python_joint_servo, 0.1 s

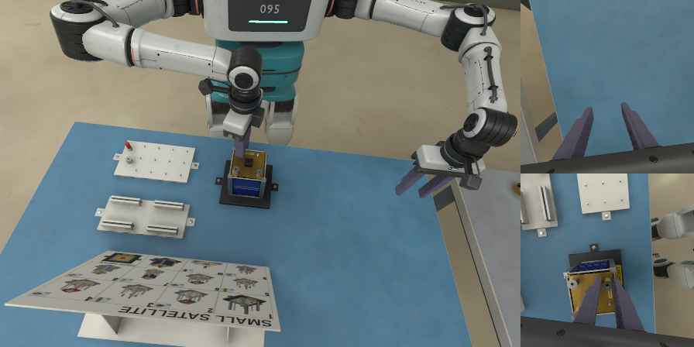R joints 104 29 -98 109 -79 85 -165, 399 -84 994, 0 0 -100, -90 44 0, 23. L joints 103 45 -107 70 101 -87 11, 559 350 989, 0 0 -100, -20 -98 0, 52. Torso joints 388. Base. Camera 834 -138 1603, -50 13 -86, 12 99 8
right.servo_j([1.809, 0.507, -1.711, 1.909, -1.378, 1.482, -2.876])
right.gripper.move(0.023)
left.servo_j([1.806, 0.793, -1.862, 1.226, 1.766, -1.517, 0.200])
left.gripper.move(0.052)
torso.move(0.388)
base.move(0.000, 0.000, 0.000)

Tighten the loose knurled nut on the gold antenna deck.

right.gripper.move(0.000)
